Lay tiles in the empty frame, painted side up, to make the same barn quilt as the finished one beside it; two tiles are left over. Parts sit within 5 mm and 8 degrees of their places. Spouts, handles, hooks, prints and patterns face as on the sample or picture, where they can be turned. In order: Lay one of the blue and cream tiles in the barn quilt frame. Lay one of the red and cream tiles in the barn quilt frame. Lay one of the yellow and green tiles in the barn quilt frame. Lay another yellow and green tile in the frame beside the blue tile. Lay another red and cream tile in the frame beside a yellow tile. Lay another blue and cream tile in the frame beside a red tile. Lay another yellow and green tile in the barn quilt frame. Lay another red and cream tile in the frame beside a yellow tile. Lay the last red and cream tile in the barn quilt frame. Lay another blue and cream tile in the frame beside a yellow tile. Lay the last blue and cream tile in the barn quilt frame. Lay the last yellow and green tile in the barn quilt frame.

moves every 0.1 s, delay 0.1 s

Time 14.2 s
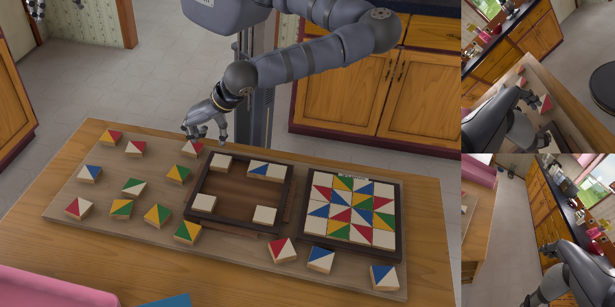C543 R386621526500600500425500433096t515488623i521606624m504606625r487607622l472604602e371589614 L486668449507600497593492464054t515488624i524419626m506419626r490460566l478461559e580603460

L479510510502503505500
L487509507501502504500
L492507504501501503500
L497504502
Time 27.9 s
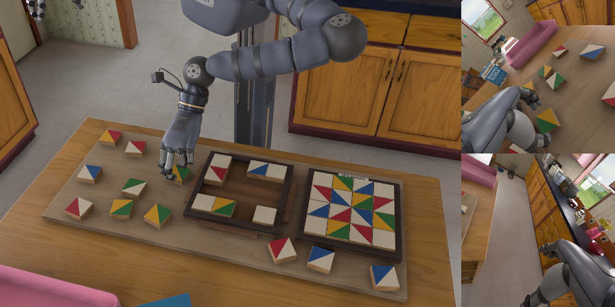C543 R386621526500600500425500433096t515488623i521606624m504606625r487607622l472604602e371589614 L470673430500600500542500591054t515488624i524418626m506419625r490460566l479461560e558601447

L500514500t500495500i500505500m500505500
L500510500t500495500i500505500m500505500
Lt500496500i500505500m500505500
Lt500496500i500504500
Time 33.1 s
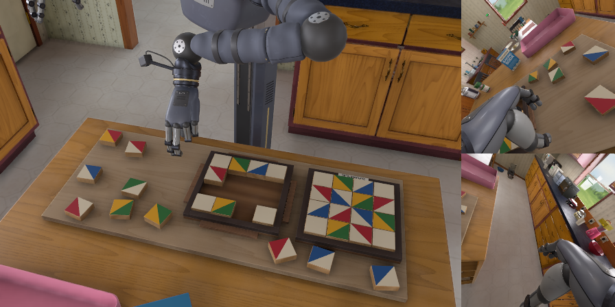C543 R386621526500600500425500433096t515488623i521606624m504606625r487607622l472604602e371590614 L467668446502600500515500599055t515488625i524419625m507419625r490460566l478461559e547598443

L451502514500497501500e439498496
L456505512500497501500e448501500
L465508510500497501500e460504502
L475510508500497501500e470505503
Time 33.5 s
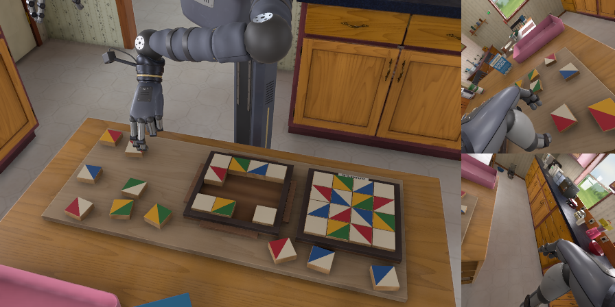C543 R386621526500600500425500433096t515488623i521606624m504606625r487607622l472604602e371589614 L447669452501600500510500599055t515488625i524419625m507419625r490460566l478461559e520598441

L484508504500498501500
L492506502500499501500
L497503501
L499500500
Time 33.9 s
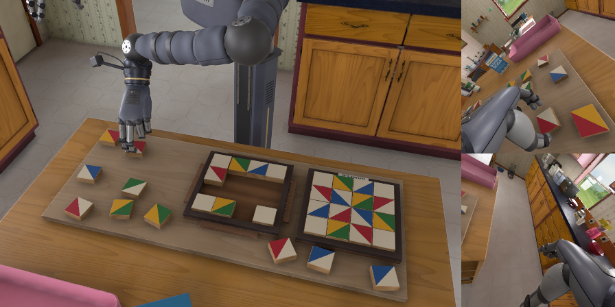C543 R386621526500600500425500433096t515488623i521606624m504606625r487607622l472604602e370589614 L440673454500600500507500600055t515488625i524419625m507419625r490460566l478461559e510600443

hold
hold
L501507500
L501513500t500496500i500504500m500505500
L500513500t500495500i500505500
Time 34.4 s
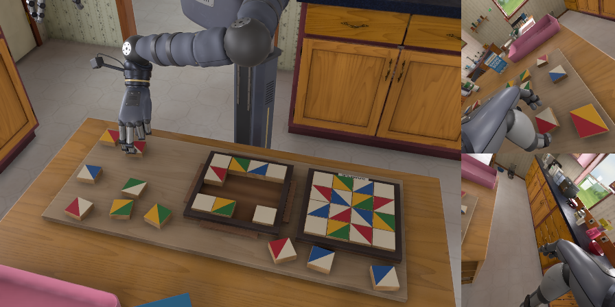C543 R386621526500600500425500433096t515488623i521606624m504606625r487607622l472604602e370589614 L440675454500600500507500600054t515488625i524419625m507419626r490460566l478461559e510601443

L500510500i500505500m500505500
Lt500496500i500505500m500505500
Lt500495500
L500500500t500492499i499504500m499503499
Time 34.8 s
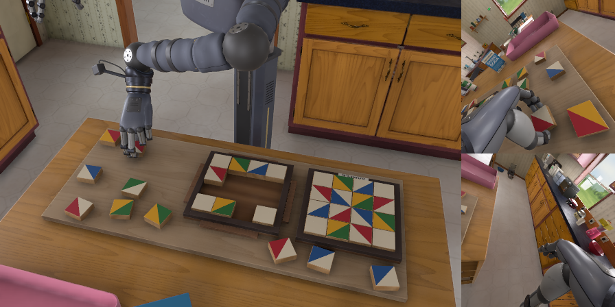C543 R386621526500600500425500433096t515488623i521606624m504606625r487607622l472604602e370589614 L440678454500600500507500600043t515483625i524425626m507425626r490460566l478461559e509603443

L500500500t501482496i499508498m499507497r500500497l501500498
L500499500t502478495i499510498m499510497
L500494500t501483496i499509498m500508497r500500497l501500497
L501488500t501486497i499508499m500507498r500500497
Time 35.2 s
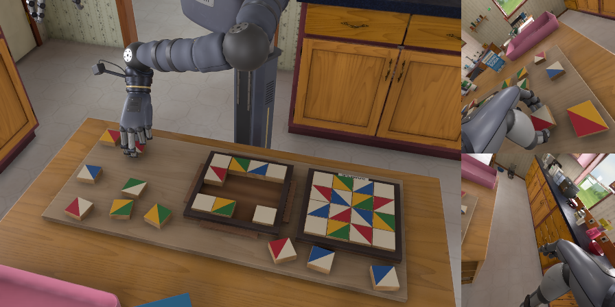C543 R386621526500600500425500433096t515488623i521606624m504606625r487607622l472604602e370589614 L440678454500600500507500600040t515481624i524426625m506426625r490460563l479461558e509603443

L503482499t501487498i499507499l501500497
L506479496500501500500t501487498i499506499m500506499r500500497
L513480489500502500500t501488498l500500498e522487497
L522484483500503500500m500505499r500499497l500500498e532488497
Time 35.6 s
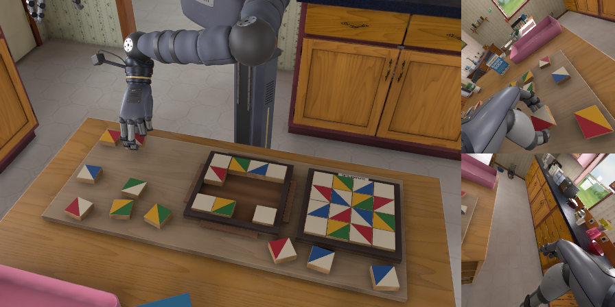C543 R386621526500600500425500433096t515488623i521606624m504606625r487607622l472604602e370589614 L442670452500600500509500600041t515481624i523426625m506426625r490460560l479461554e512600442

L531491476500503500500t500489498i500505499l500499498e542493498
L537497471500503500500r500499498
L542500468l500499499
L544500467500502500500r499499499l500499499
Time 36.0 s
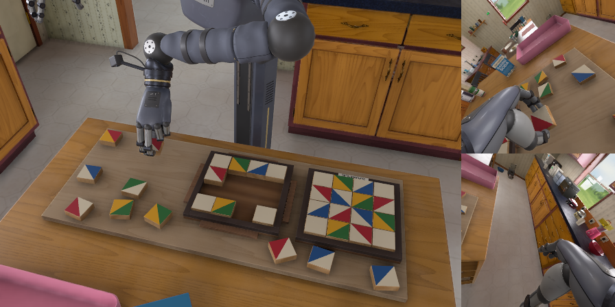C543 R386621526500600500426500433096t515488623i521606624m504606625r487607622l472604602e371589614 L456666441500600500513500599041t515481624i524426625m506426625r490459557l479460552e531597441

L543500467500503500500
L543500466500503500500
L544499466499502500500r500499499l500499499
L544499466499502500500
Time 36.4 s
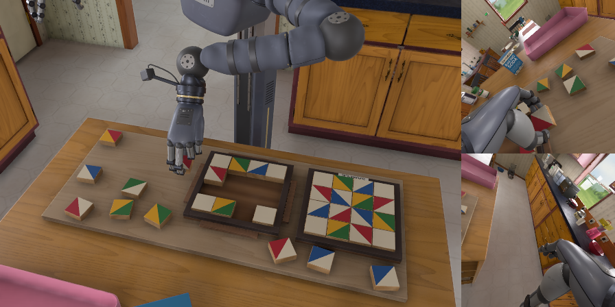C543 R386621526500600500425500433096t515488623i521606624m504606625r487607622l472604602e370589614 L476667426500600500517500599041t515481624i524426625m506426625r490458557l478459551e556599446

L544500466500503500500
L543500467500503500500
L541500469500502500500
L537501471500502500500
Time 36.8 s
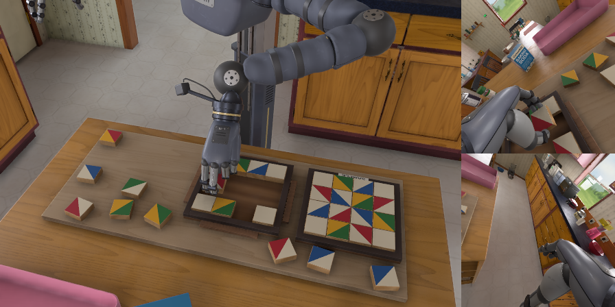C543 R386621526500600500425500433096t515488623i521606624m504606625r487607622l472604602e371589615 L495666410500600500521500598041t515481624i524426625m506426625r490457556l478458551e575602456

L530506476499503500500
L523509482499503500500
L516509488
L509507493500501500500
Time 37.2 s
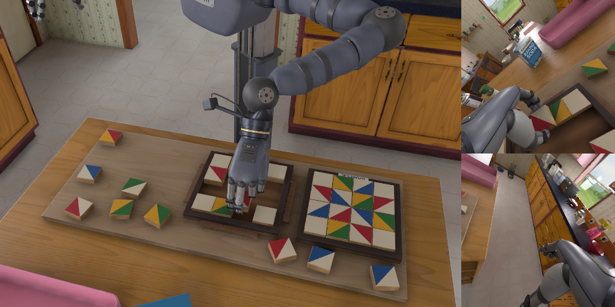C543 R386621526500600500425500433096t515488623i521606624m504606625r487607622l472604602e371589614 L507669401500600500524500597041t515481624i524426625m506426625r490457556l478458551e583604463

L504504497
hold
hold
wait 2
L499501500500501499500
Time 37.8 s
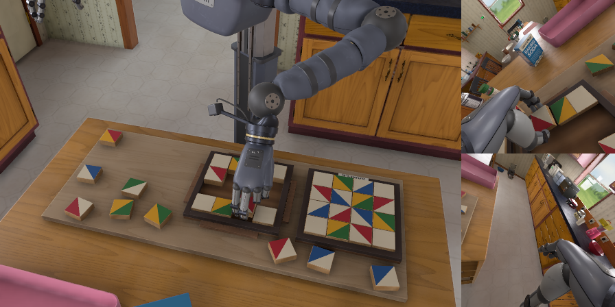C543 R386621526500600500425500433096t515488623i521606624m504606625r487607622l472604602e371589614 L509671399500600500525500597041t515481624i524426625m506426625r490457556l478458551e583604463

L499502500
L499504500
L500506500
L500506500
